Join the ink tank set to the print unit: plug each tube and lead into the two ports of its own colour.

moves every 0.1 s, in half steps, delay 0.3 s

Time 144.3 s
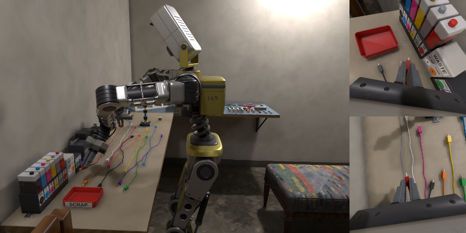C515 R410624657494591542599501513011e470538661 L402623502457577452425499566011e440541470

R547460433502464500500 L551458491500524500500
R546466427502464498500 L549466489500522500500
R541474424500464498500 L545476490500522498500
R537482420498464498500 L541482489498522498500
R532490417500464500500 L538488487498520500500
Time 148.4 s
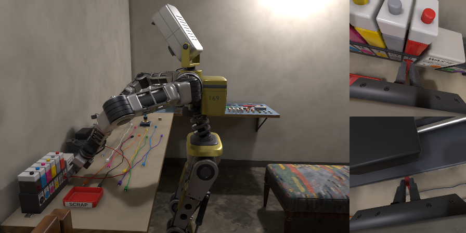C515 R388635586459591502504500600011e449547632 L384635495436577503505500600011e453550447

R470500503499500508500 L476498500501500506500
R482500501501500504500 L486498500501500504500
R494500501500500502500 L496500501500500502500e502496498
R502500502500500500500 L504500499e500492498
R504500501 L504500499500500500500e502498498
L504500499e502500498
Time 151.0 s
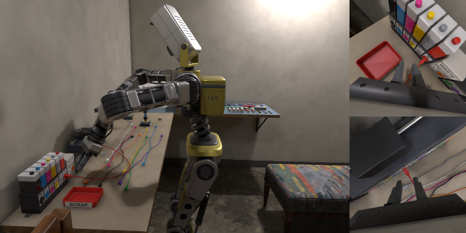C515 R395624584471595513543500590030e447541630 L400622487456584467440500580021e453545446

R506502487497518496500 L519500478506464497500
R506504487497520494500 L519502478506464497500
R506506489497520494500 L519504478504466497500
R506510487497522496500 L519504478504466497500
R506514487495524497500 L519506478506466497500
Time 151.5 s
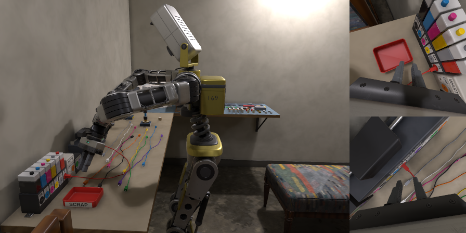C515 R397624580477596516559500581030e446542626 L405622481472587458416499555021e453546445

R506516487495524497500 L517510479506466497500
R506520489495526495500 L513512481506464499500
R504526489495530495500 L511514484506466499500
R503534491495532497500 L510514488504472499500
R503538493493528497500 L506514491504478499500
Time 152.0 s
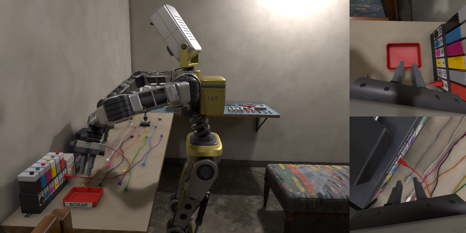C515 R399627577485597517575500566030e445546621 L410624475489589456403500524021e455548444

R501532496495518497500 L503514495502488500500
R502524498 L502510500
R502514500500502500500 L500504500
hold
hold
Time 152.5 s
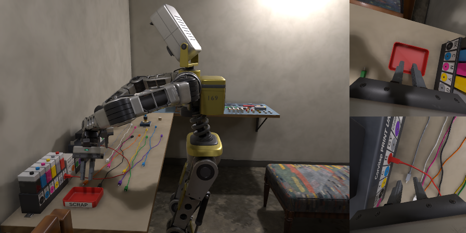C515 R399636575492599515589500546030e445552617 L412628472498591458400500504021e455550444

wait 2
R498508502
R498518502
R500528500
R500530500500502502500
R500526500
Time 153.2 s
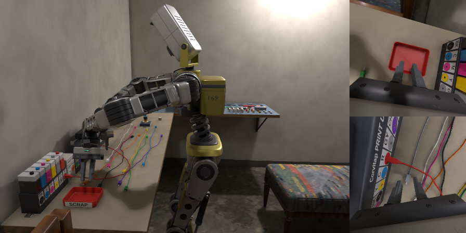C515 R399640575492598515589500546030e445554617 L412628472498591458400500504021e455550444

R500520500
R500512500
hold
hold
R500500500500500500470
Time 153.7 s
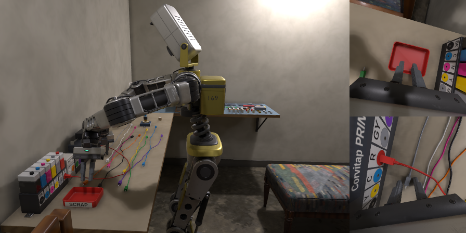C515 R399645575492598516589500545030e446557615 L412628472498591458400500504021e455550444

hold
hold
hold
hold
hold
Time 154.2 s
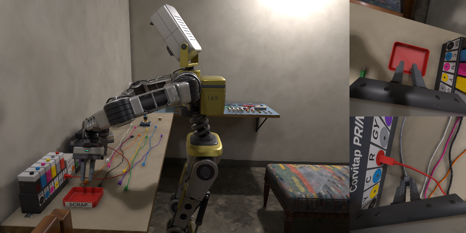C515 R399646575492598516589500545011e446558615 L412628472498591458400500504021e455550444

R500490498
R501478492
R502458475
R504442457
R506440432
R509450411500498498500
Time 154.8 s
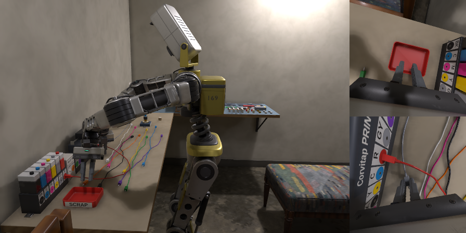C515 R399641573491598516589501545011e445555615 L412628472498591458400500504021e455550444

R509472401
R509494403
R508520419
R506540440
R504556463
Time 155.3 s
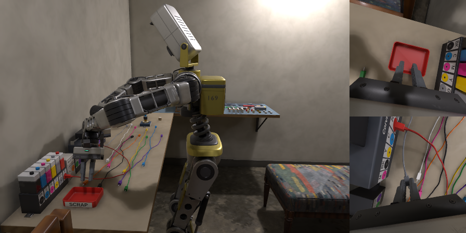C515 R402630549492598516589500546011e444552597 L412628472498591458400500504021e455550444

R501562482498498502500
R499550494
R500530498
R500514500
hold
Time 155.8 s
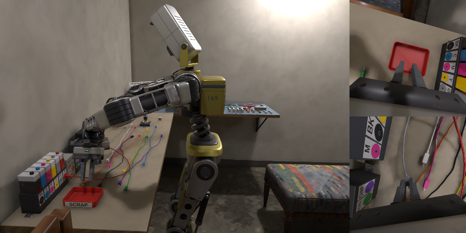C515 R403644540492599515589500546011e448562584 L412628472498591458400500504021e455550444

R500500500
hold
R500500500500500500510
hold
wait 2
R500498500 L500500502
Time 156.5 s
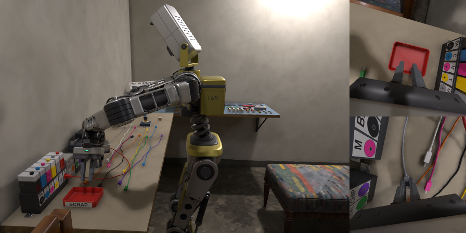C515 R403646540491599515589501546021e449563583 L412628472498591458400500504021e455550444

R500490500 L499498506
R502478500 L499496514
R504466509502502500500 L495492531e483494519
R505456526504504501500 L494490546e477496529
R504454554505504503500 L492490556e472500537
R505456574505504503506 L493496562
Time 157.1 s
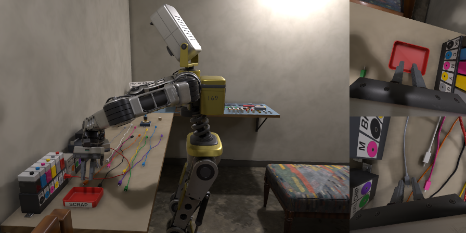C515 R403641540491598516589500546021e447560586 L412627476498591458400500504021e453550446

R505460588505504503500 L492500560
R505468595505502503500 L494504556
R504478601505502503500e501462587 L493504554
R503488607504504501500 L493500554
R501490608506506501500 L495500552
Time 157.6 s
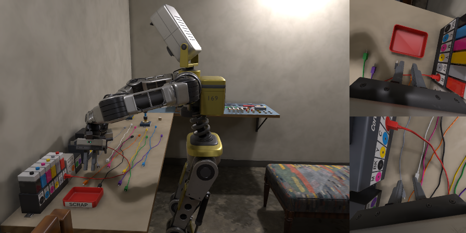C515 R404632560490597522591500542027e443550607 L410625491497592460400499505021e446551457

R501492608507506503500 L495500550
R501494608507504503500 L492500548
R502496605506504501500 L492500546
R500496606508506501500 L494502546
R501496608509506503500 L494502546
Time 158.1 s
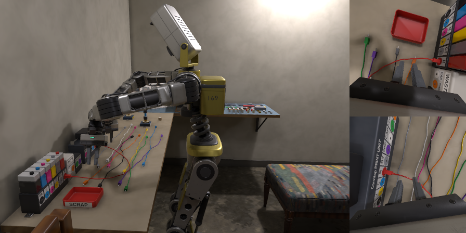C515 R404628589488595528593501538027e447543630 L408625505498591458400500504021e441553470

R501498608509504503500 L494502544
R501498608507506503500 L495504541
R501500608507506503500e532490545 L495504541
R503502607509504503500 L493504542
R500502606506504501500 L493506542500502500500
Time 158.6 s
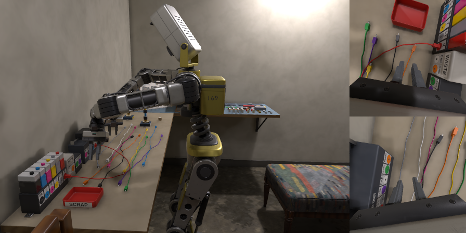C515 R404627619488593535594500533027e456540646 L406625518498590457400500504021e439554481

R500502606506506501500 L495506540
R501502608509506503500 L494506538
R501504608509504503500 L494506538
R500506606506504501500 L494506538
R500506606506506501500e528520521 L496508535
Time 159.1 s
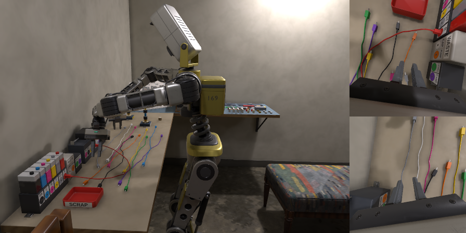C515 R405628652488590542596500528027e466540657 L404627530498590457400500505021e438556493

R500508606507506503500e524520518 L495510531
R500510606509504503500 L495512529
R500510602509504503500 L495514527
R501514597506504501500 L498518521
R498520582504504501500 L499524508
